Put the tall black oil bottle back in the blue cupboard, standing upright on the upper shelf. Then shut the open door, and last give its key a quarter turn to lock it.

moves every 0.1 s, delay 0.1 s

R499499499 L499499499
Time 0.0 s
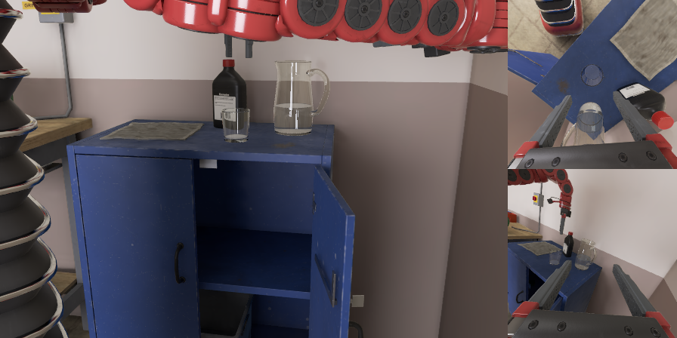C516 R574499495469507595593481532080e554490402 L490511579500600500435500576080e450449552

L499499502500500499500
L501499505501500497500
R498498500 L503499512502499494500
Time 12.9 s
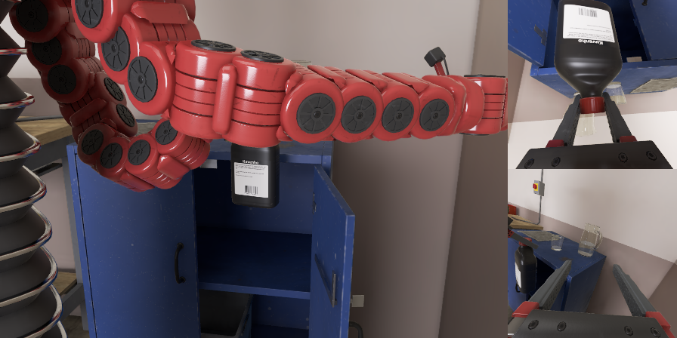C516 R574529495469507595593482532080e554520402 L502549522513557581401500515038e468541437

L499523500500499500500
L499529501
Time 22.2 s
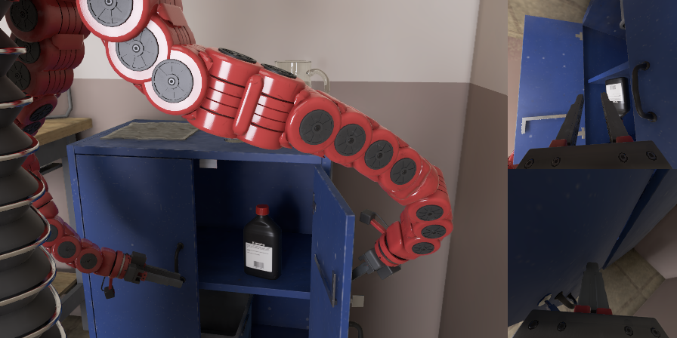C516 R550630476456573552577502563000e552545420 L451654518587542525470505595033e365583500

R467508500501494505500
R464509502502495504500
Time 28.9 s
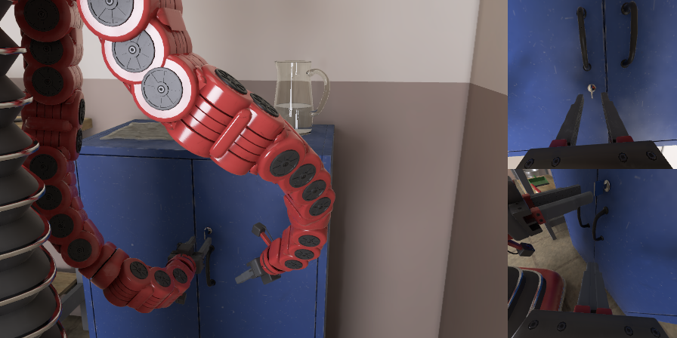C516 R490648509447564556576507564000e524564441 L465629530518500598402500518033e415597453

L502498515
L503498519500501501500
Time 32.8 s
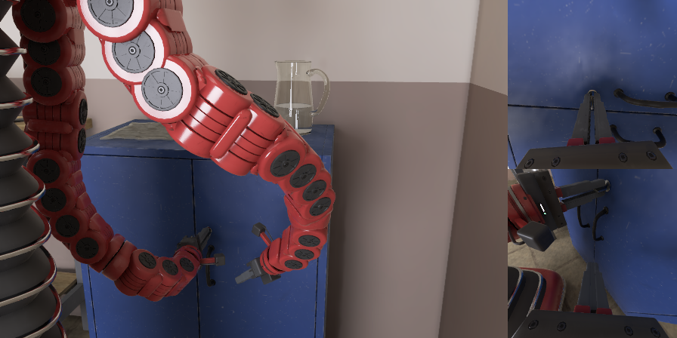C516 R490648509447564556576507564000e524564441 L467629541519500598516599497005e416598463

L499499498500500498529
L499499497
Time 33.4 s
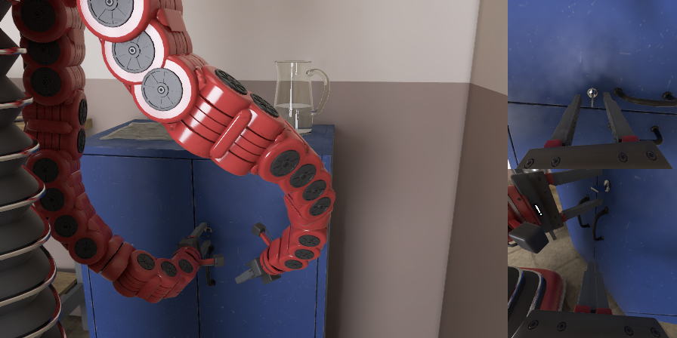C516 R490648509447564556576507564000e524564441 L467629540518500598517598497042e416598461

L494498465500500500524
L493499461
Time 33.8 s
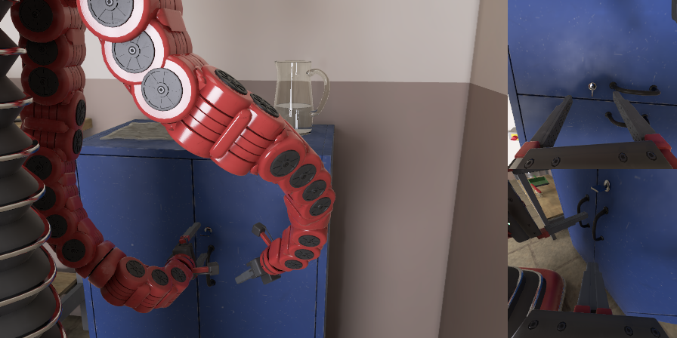C516 R490648509447564556576507564000e524564441 L464628527519500598517599496080e413597454

L496499475
L498499486
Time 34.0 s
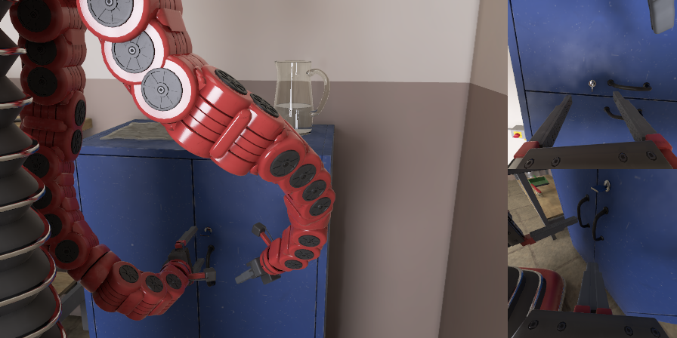C516 R490648509447564556576507564000e524564441 L463628520519501598517599496080e412596450

hold
L499499499
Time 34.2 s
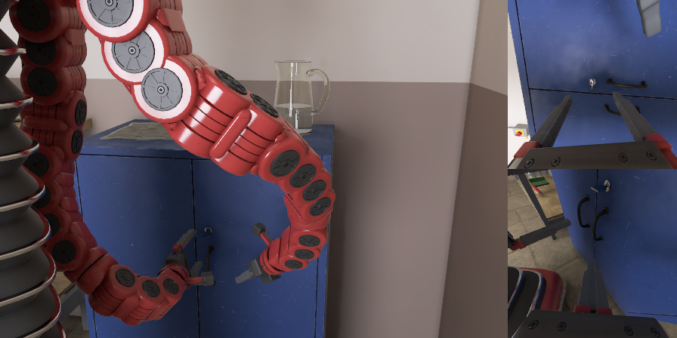C516 R490648509447564556576507564000e524564441 L462629517519500598517599496080e412596448

L499499500
hold
hold
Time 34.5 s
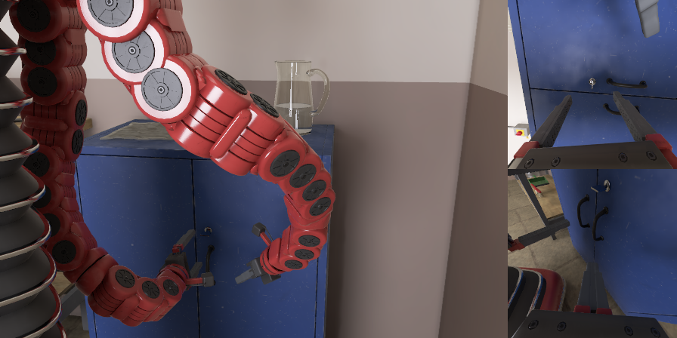C516 R490648509447564556576507564000e524564441 L462629517519500598517599497080e412596447

hold
R500499499500499500540
R499499499500499500540
R499499500500500500540
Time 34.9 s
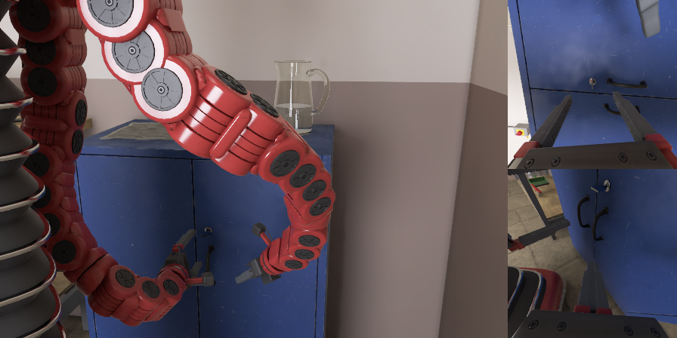C516 R490648509447564556576507565000e524564441 L462628517519500598517599497080e412596448

R499499500500500500540
R500499500500500500540
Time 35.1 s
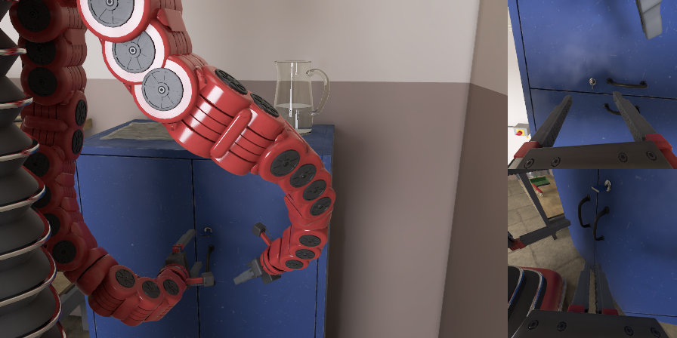C516 R490648509447564556576507565015e524564441 L462628517519500598517599497080e412596448

R500499499500500500540
R500499500500500500537
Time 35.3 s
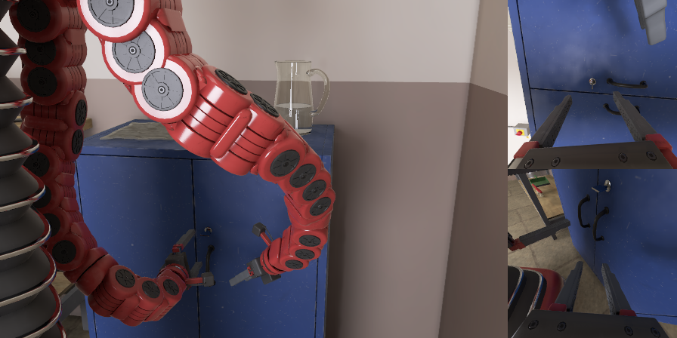C516 R490648509446563556576507565044e524564441 L462628517518500598517599497080e412596448

hold
hold
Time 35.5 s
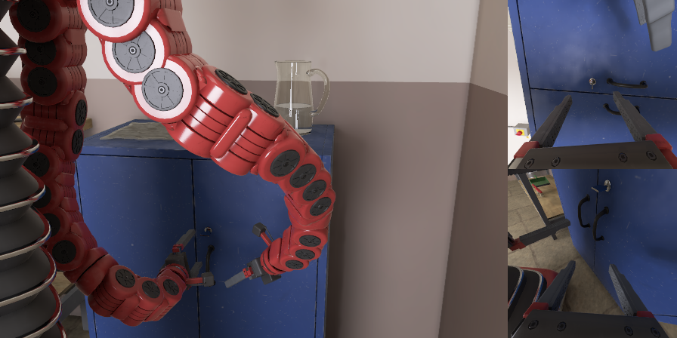C516 R490648508447563556576507565072e524564441 L462628517518500598517599497080e412596448

hold
hold
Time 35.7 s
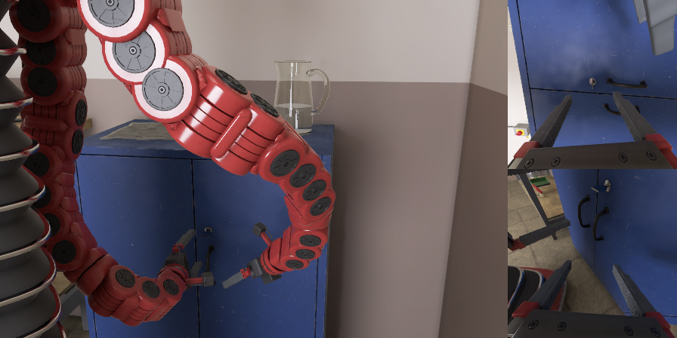C516 R490648509446563556576507565080e524564441 L462628517518500598517599497080e412596448

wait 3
R499499499
hold
R500499499
hold
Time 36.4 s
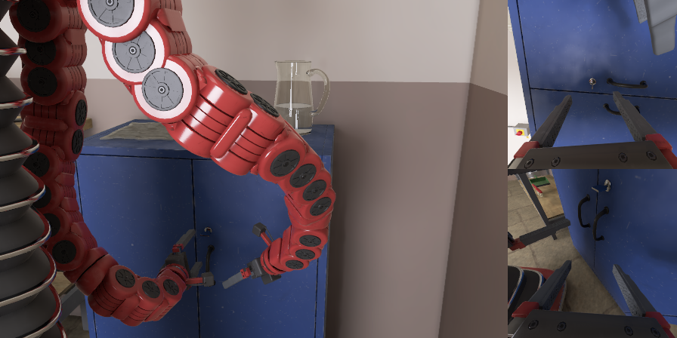C516 R490648508446563556576507565080e524564441 L462628517518500598517599497080e412596448

hold
hold
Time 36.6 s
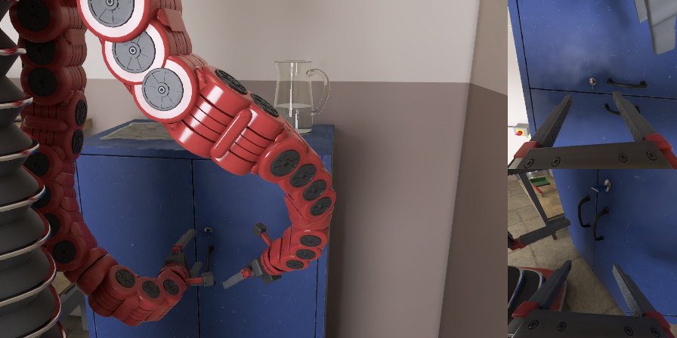C516 R490648508446563556576507565080e524564441 L462628517518500598517599497080e412596448

hold
hold
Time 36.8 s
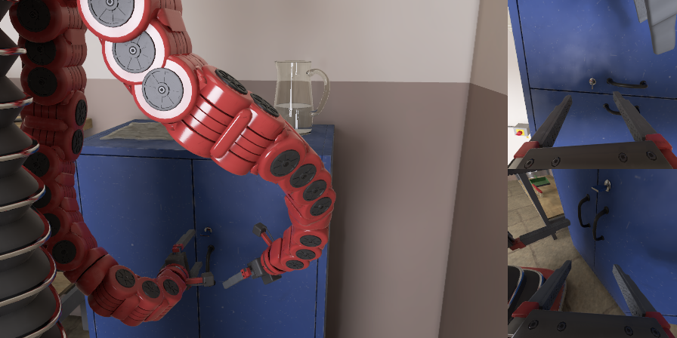C516 R490648508446563556576507565080e524564441 L462628517518500598517599497080e412596448

hold
hold
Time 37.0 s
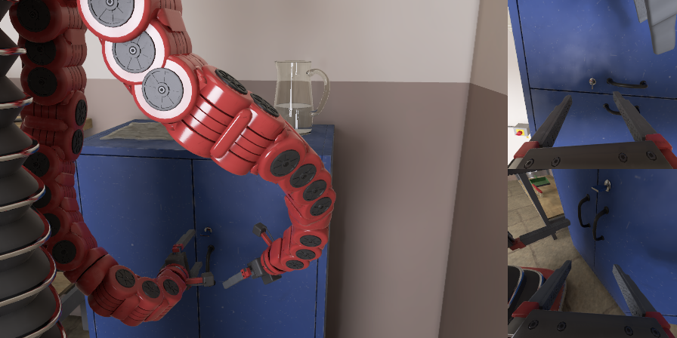C516 R490648508446563556576507565080e524564441 L462628517518500598517599497080e412596448

hold
hold
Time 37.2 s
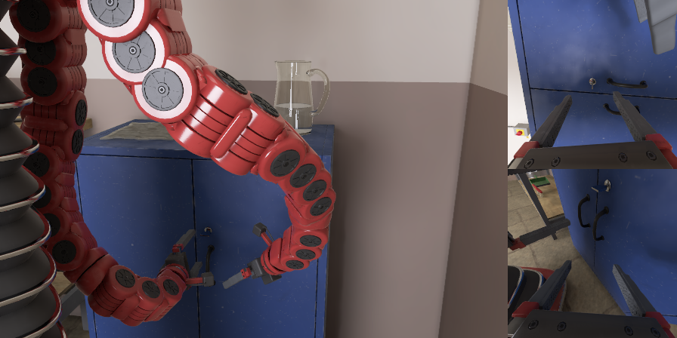C516 R490648508446563556576507565080e524564441 L462628517518500598517599497080e412596448

done
